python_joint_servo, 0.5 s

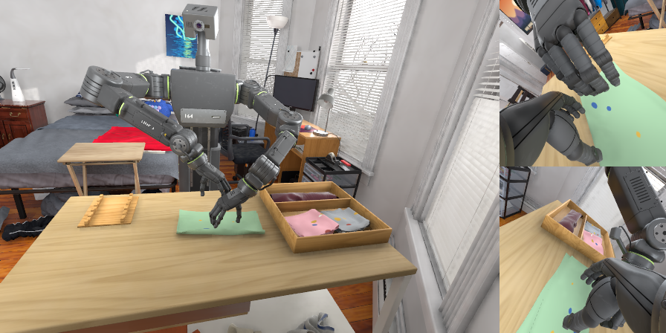R joints 97 26 -120 99 96 -26 -6, 489 6 96, 0 -1 -100, 28 96 -1, 62, tips 12 2 104, 18 77 105, 3 76 105, -11 77 102, -23 77 91. L joints 74 22 -93 62 116 -53 -65, 575 36 48, 0 -2 -100, -1 100 -2, 60, tips 12 -3 105, 18 -75 105, 3 -76 105, -11 -76 102, -23 -77 91. Torso joints 731. Base. Camera 1226 -97 499, -89 26 -37, 25 96 8
right.servo_j([1.686, 0.458, -2.096, 1.725, 1.670, -0.448, -0.106])
right.gripper.move(0.062)
right.move_thumb(0.012, 0.002, 0.104)
right.move_index(0.018, 0.077, 0.105)
right.move_middle(0.003, 0.076, 0.105)
right.move_ring(-0.011, 0.077, 0.102)
right.move_little(-0.023, 0.077, 0.091)
left.servo_j([1.288, 0.385, -1.630, 1.076, 2.025, -0.918, -1.129])
left.gripper.move(0.060)
left.move_thumb(0.012, -0.003, 0.105)
left.move_index(0.018, -0.075, 0.105)
left.move_middle(0.003, -0.076, 0.105)
left.move_ring(-0.011, -0.076, 0.102)
left.move_little(-0.023, -0.077, 0.091)
torso.move(0.731)
base.move(0.000, 0.000, 0.000)

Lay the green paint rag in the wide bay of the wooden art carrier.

right.servo_j([1.583, 0.417, -1.983, 1.630, 1.826, -0.547, -0.425])
right.move_thumb(0.013, 0.002, 0.104)
right.move_index(0.017, 0.077, 0.105)
right.move_middle(0.003, 0.077, 0.105)
left.servo_j([1.239, 0.295, -1.601, 0.934, 2.046, -0.996, -1.294])
left.move_thumb(0.013, -0.003, 0.105)
left.move_middle(0.004, -0.076, 0.105)
left.move_ring(-0.011, -0.077, 0.102)
